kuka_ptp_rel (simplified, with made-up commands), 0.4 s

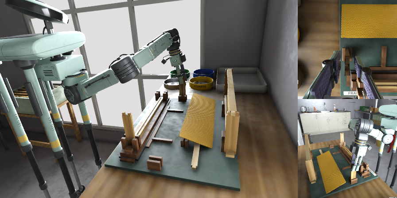R joints 18 112 -79 89 100 -97 74, 725 261 144, 21 0 -98, -1 -100 0, 30. Torso joints 605. Base. Camera 913 -787 514, -32 85 -41, 94 31 -10

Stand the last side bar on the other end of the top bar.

PTP_REL {A1 -0.01, A2 -0.06, A3 -0.05, A4 0.05, A5 -0.08, A6 0.00, A7 0.05}
GRIP(0.3)
